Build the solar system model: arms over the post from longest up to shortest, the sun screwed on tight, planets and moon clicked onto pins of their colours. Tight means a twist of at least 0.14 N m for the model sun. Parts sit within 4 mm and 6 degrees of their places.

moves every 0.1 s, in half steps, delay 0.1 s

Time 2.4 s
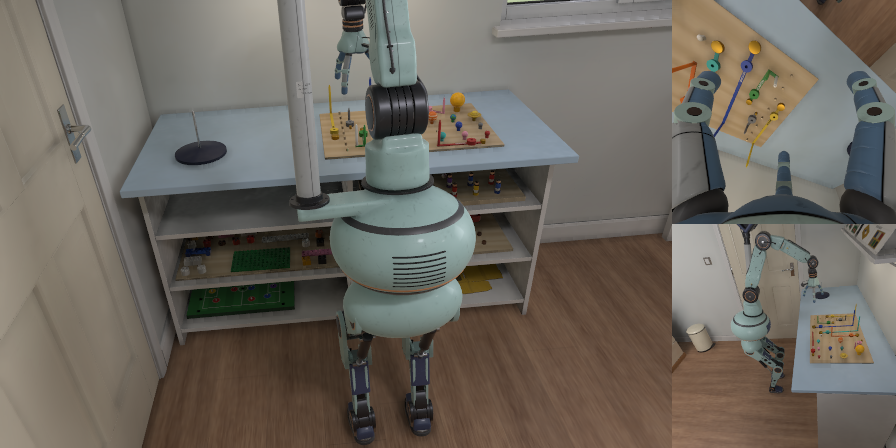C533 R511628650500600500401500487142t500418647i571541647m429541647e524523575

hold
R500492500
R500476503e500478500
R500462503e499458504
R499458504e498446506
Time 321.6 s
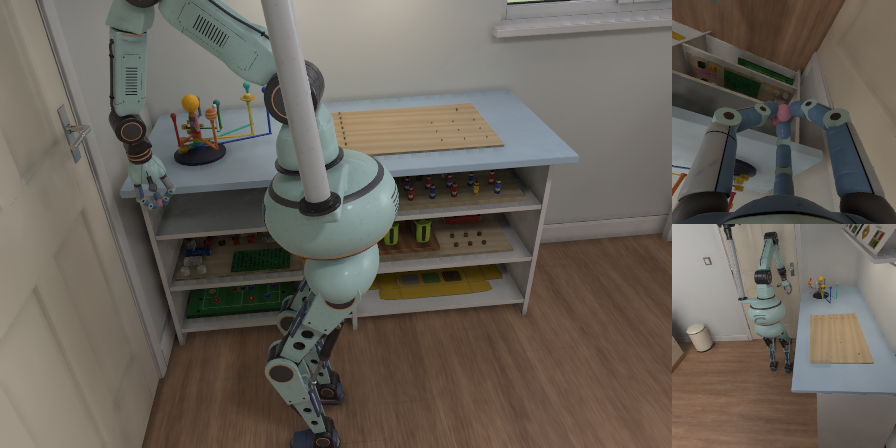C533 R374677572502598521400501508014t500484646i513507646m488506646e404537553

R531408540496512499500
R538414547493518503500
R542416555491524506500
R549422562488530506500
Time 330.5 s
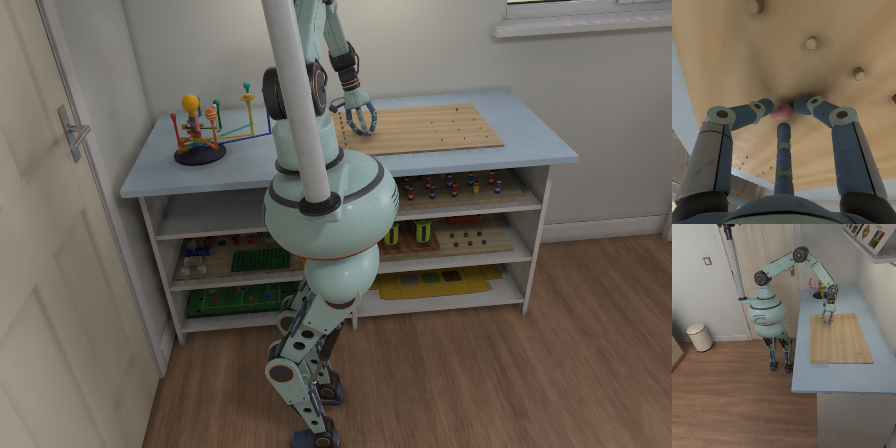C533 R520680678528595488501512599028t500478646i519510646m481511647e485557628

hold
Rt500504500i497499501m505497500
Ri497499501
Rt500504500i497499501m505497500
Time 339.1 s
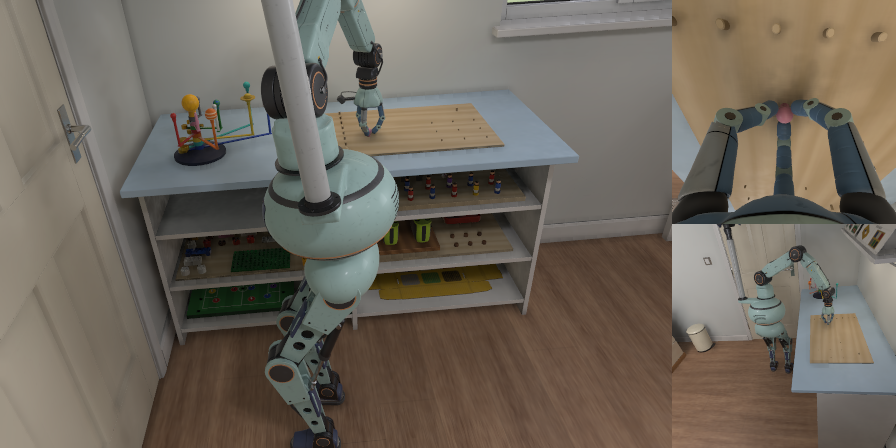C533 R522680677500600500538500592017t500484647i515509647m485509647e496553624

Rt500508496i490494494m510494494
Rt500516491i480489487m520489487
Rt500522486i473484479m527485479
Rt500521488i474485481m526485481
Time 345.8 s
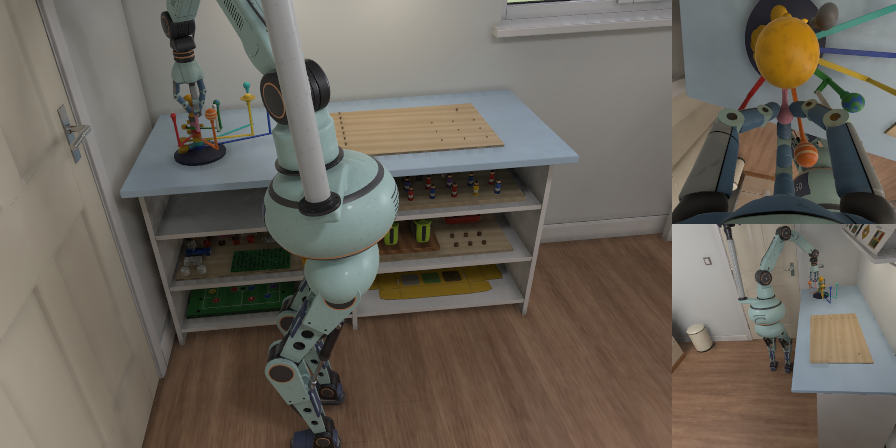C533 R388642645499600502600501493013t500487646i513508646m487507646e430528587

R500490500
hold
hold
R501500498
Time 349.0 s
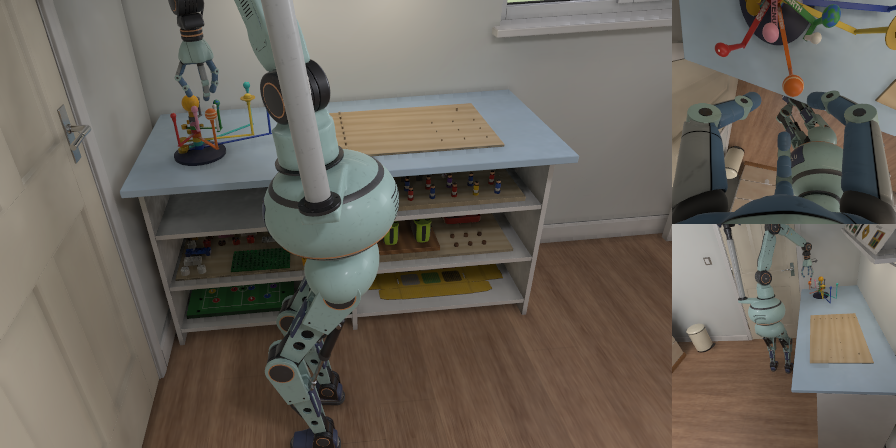C533 R401624629500600500600500493060t500462647i533519647m467519646e444513570

hold
hold
hold
hold
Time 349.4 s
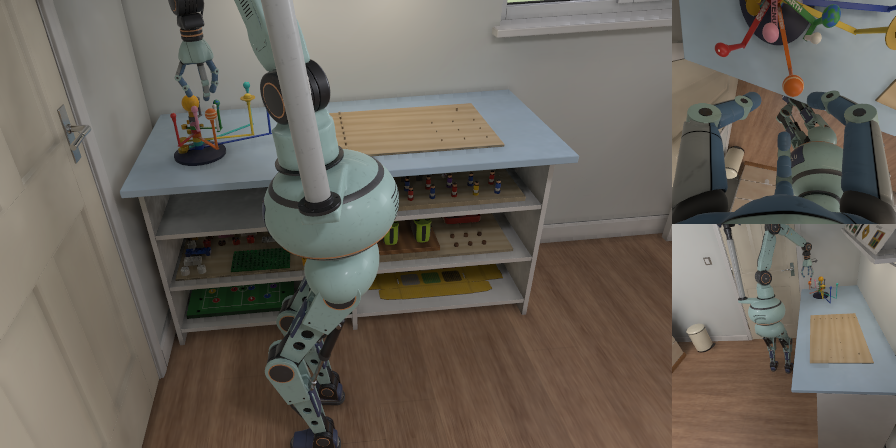C533 R401624629500600500600500493060t500462647i533519647m467519646e444513570

done
